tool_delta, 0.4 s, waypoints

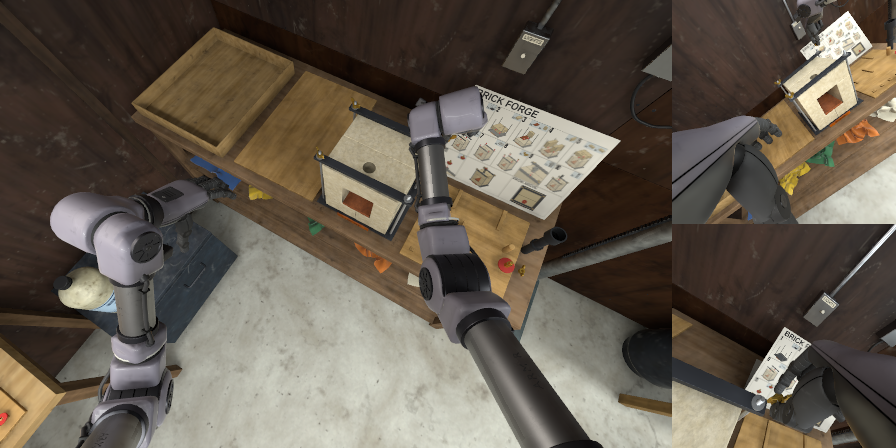R 293 618 488, 2 100 3, 64 -4 76, 4, tips 16 33 125, 21 59 126, 5 45 65, -12 42 58, -28 39 53. L -271 573 234, 0 100 0, -50 0 -87, 96, tips 15 25 117, 27 -118 116, 5 -119 117, -17 -119 114, -42 -113 95. Base. Head 0 68. Camera 934, 0 93 37, 100 0 0

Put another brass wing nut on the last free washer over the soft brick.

R512499504500500500496t502507498i499493498m500500500r500500500l500500500 L500500500t500500500i500499499m500499501r500500500l500498499 B500500500
